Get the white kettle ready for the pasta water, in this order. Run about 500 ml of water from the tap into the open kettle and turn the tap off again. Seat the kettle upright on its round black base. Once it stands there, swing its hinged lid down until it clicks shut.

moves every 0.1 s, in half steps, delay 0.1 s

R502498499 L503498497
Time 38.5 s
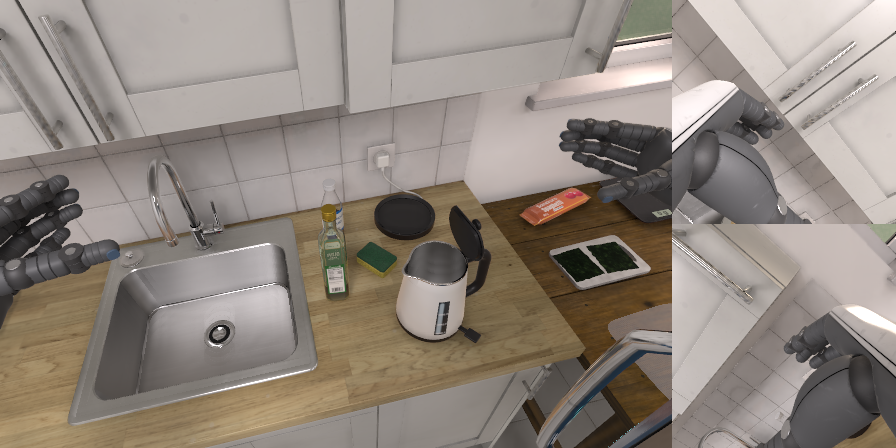C545 R601597380401502510510493599136t521485675i530648677m506649678r482650673l460647646e673611235 L420573333572504569569499428136t521515675i530352677m506351678r482350673l460353646e442611175

hold
R503498497 L502502499
Re507508502 L502508499e500512503
Re511512504 L502514499e498518501
Re515514506 L502518499e497522500
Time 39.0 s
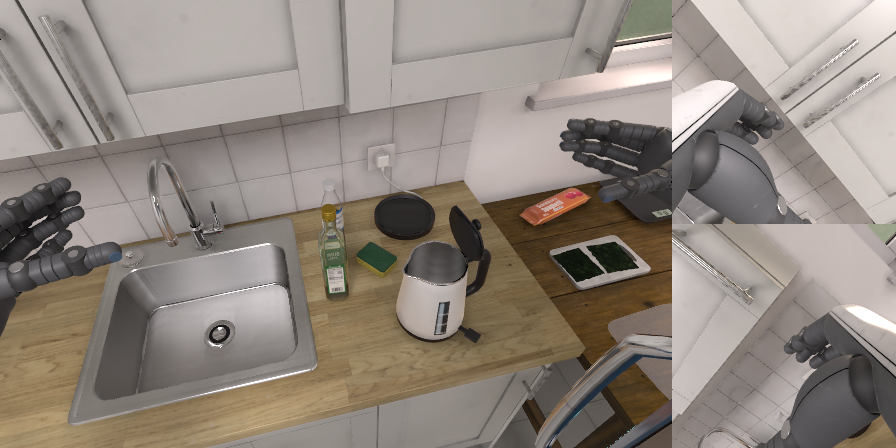C545 R602597379401502510510494599136t521485675i530648677m506649678r482650673l460647646e674611235 L421575333572504569569498428136t521515675i530352677m506351678r482350673l460353646e443611176

Re518516506 L503520497e498524501
Re521518506 L502526496e498530501
R503496497e521520506 L502528496e498532501
Re522522508 L502532499e498534501
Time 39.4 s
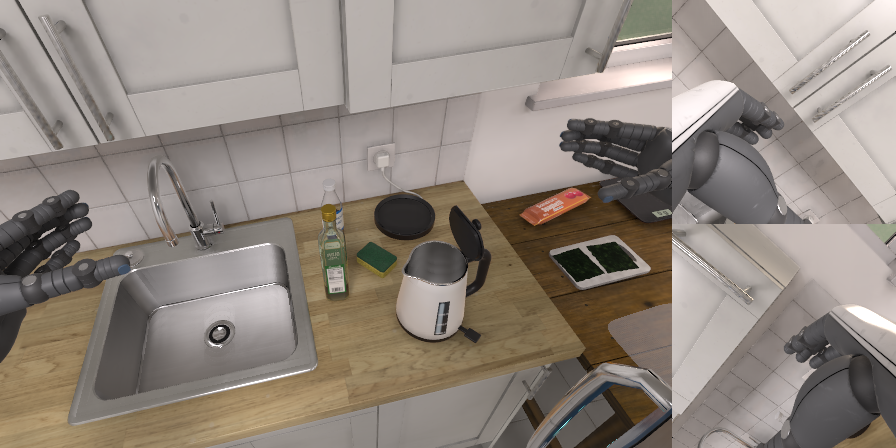C545 R602597380401502510510494599136t521485675i530648677m506649678r482650673l460647646e678615236 L420581333572504569569499428136t521515675i530352677m506351678r482350673l460353646e443617175

Re526524510 L502536499e498538501
Re527524511 L502538499e498542501
Re528524513 L502538499e498542501
Re527524511 L503540497e501542502
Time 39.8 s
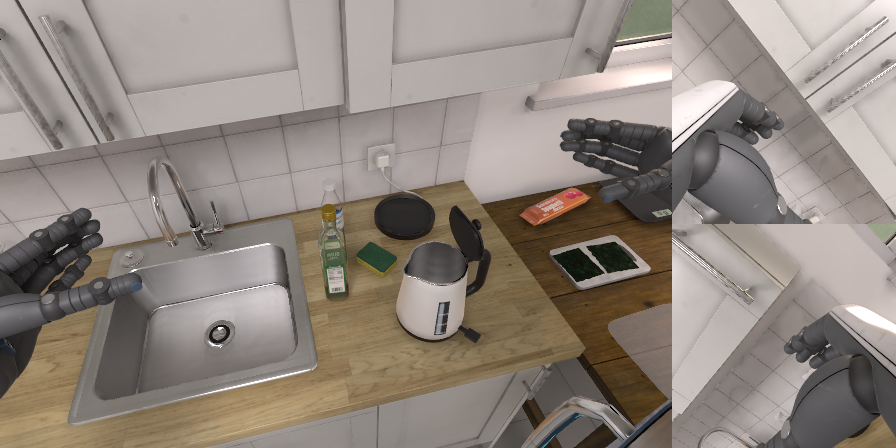C545 R602597379401502510510494599136t521485675i530648677m506649678r482650673l460647646e683619238 L420589333572504569569499428136t521515675i530352677m506351678r482350673l460353646e442625176

Re527522511 L503542497e501542502
Re527522511 L502542499e501542502
Re528522513 L500542497e500542500
Re530520515 L500540497e498542501
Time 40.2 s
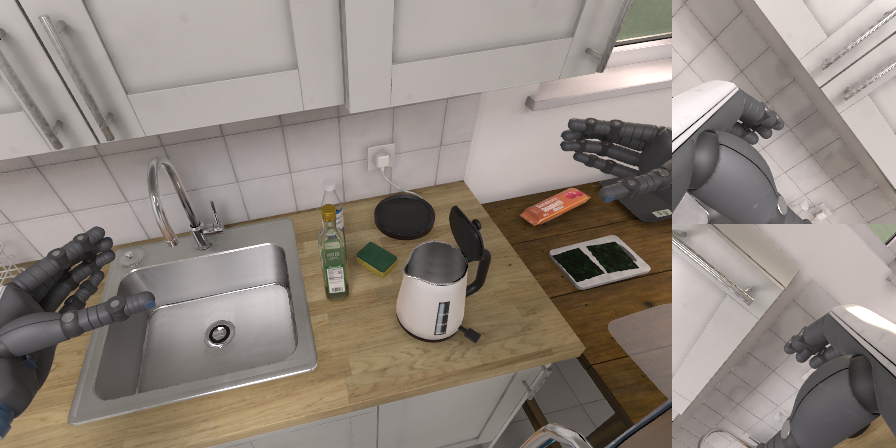C545 R602597380401502510510494599136t521485675i530648677m506649678r482650673l460647646e690624240 L421599333572504569569499428136t521515675i530352677m506351678r482350673l460353646e443634176

R502500496e530520515 L502538499e498540501
Re527518514 L502536499e496540501
Re528518516 L503534497e496540501
R502498499e527516517 L502530496e496538501
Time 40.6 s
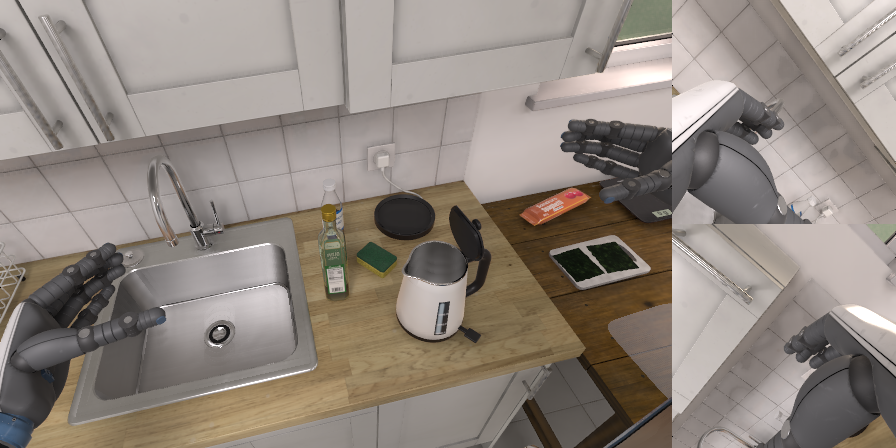C545 R602597379401502510510494599136t521485675i530648677m506649678r482650673l460647646e696628243 L421608333572504569569499428136t521515675i530352677m506351678r482350673l460353646e443643176

Re523514515 L500528497e497532500
Re517512512 L502524499e498526501
Re513508510 L502520499e498520501
R500500497e511508507 L500514497e498516501
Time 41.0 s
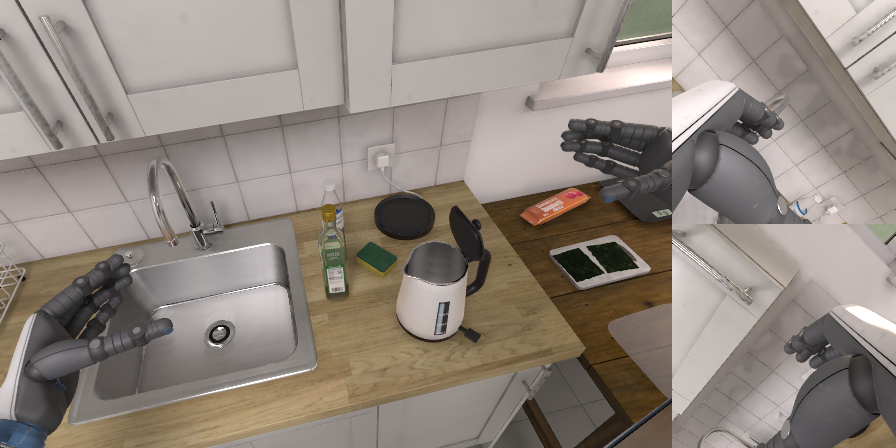C545 R602597380401502510510494599136t521485675i530648677m506649678r482650673l460647646e702630246 L421614333572504569569499428136t521515675i530352677m506351678r482350673l460353646e442650176

Re507506505 L500510497e500512500
L502506499e501508502
Le501502502
hold
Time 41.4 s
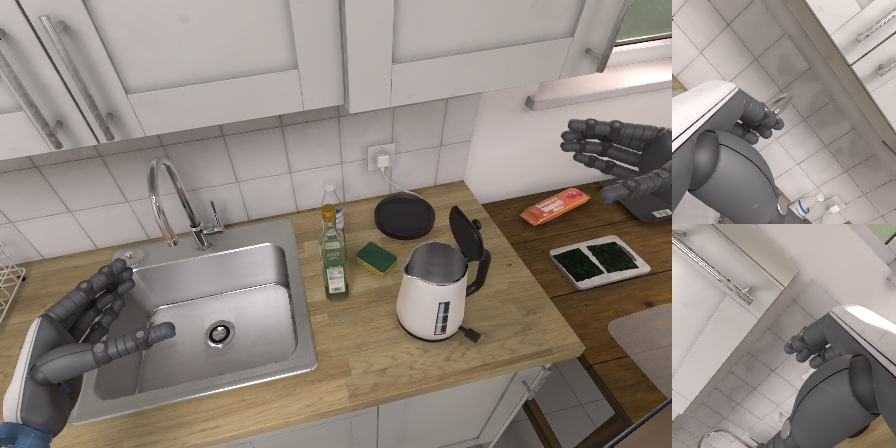C545 R601597379401502510510493599136t521485675i530648677m506649678r482650673l460647646e704631247 L421616333572504569569499428136t521515675i530352677m506351678r482350673l460353646e442653176

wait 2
Lt500501500i500498500
Lt500508497i500490495m500495497r500498499
Lt499520490i500479488m500485491r500491494l499495497
Lt501529482i500469476m500475482r500479486l499488492
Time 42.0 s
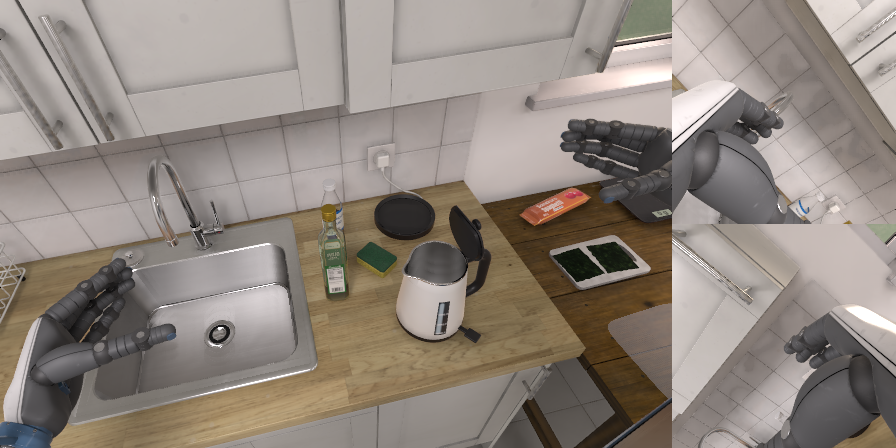C545 R601597380401502510510493599136t521485675i530648677m506649678r482650673l460647646e703631247 L421616333572504569569499428136t521521673i530347675m506348676r482349672l460353646e442653176

Lt503527479i500474475m500471475r500471478l498478482
Lt500516485r500473477l498477478
Lt498507492i500494493m500490490r500486486
Lt498502497i500498498m500497497r500495493l499493492
